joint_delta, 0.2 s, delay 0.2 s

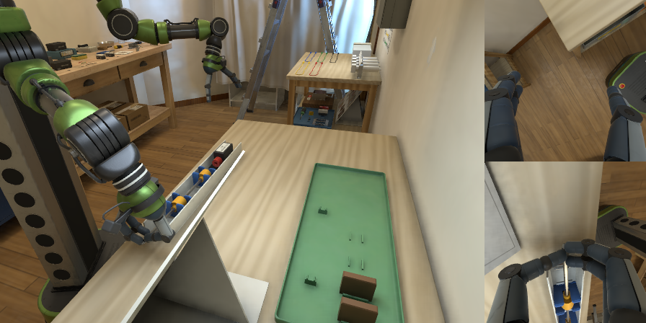R joints 46 3 78 17 -55 152, 385 -504 24, -14 12 -98, -91 38 17, 0, tips 0 -6 128, 12 7 130, -12 7 130. L joints 8 15 75 21 -112 21, 562 231 104, 29 -9 -95, -84 -49 -22, 126, tips 0 75 145, 12 -74 147, -12 -74 147. Torso joints 816. Base. Camera 557 -948 454, 5 86 -50, 100 -8 -2

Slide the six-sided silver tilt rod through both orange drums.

R501501499502499499503t500496500i500504500m500504500 B500500500
